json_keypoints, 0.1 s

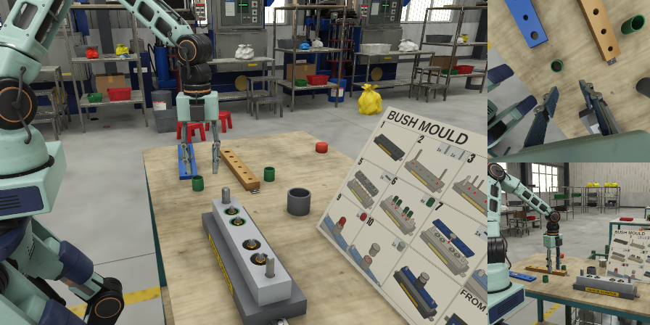R 445 -49 93, 0 -1 -100, 97 -26 1, 52. Base. Camera 289 -852 431, 29 88 -38, 95 -32 -1
{"arm": {"points": [444.1, -48.6, 213.2, 409.8, -39.9, 93.0, 479.4, -58.7, 93.4]}, "base": [0.0, 0.0, 0.000]}

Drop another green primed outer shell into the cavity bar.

{"arm": {"points": [441.4, -11.3, 201.8, 407.0, -2.0, 81.7, 476.6, -20.8, 81.9]}, "base": [0.0, -0.2, 0.000]}
